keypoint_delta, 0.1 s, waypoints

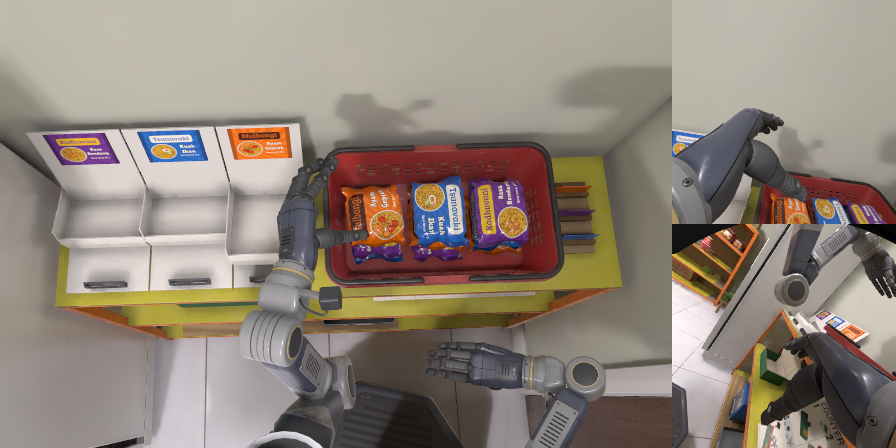R 232 1226 36, -50 86 8, -86 -50 12, 96, tips 15 -12 123, 21 106 124, 4 106 125, -13 107 122, -28 104 102. L 14 879 276, 65 53 54, 40 37 -84, 96, tips 15 12 123, 21 -106 124, 4 -106 125, -13 -107 122, -28 -104 102. Base. Camera 2061, 0 96 26, 100 0 0

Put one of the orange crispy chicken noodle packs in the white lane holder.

R495498500500501498500501498t500500500i500500500r500500500 L493501499500499501500499501 B499501500
